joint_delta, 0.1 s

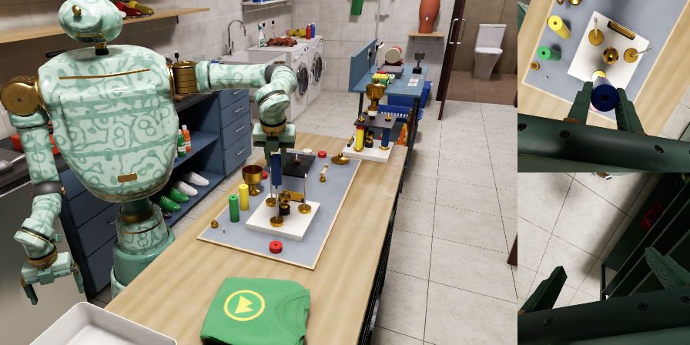R joints 6 2 -3 100 48 -127 49, 374 -235 806, 0 0 -100, 0 100 0, 110. L joints 98 67 -92 98 146 -139 55, 402 422 1113, -25 15 -96, 49 87 0, 31. Torso joints 414. Base. Camera 1295 78 1581, -84 27 -46, 32 95 -3

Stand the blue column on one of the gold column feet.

L489501504502488510494487
